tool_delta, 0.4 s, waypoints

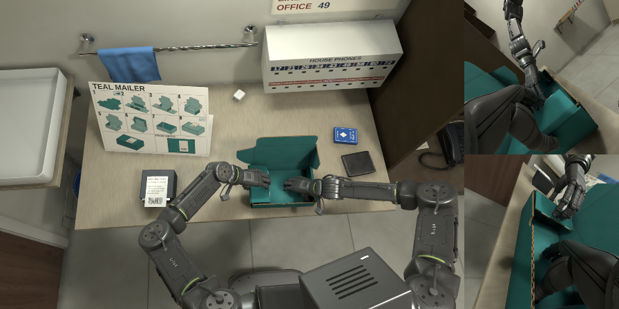R 237 1235 358, 3 100 -1, -88 3 48, 81, tips 13 -7 103, 18 89 104, 4 89 106, -11 90 102, -23 87 86. L 84 1181 368, 22 97 1, -97 22 -4, 58, tips 12 -4 104, 18 -74 106, 3 -74 105, -10 -75 102, -23 -77 91. Base. Camera 2052, -1 92 39, 100 1 0

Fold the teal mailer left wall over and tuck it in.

R501498511506501500500t497493496i500500500m498508499r500500500l500502500 L499499504494500500498t501498500i500500500m500500500r500500500l500500500 B500500500
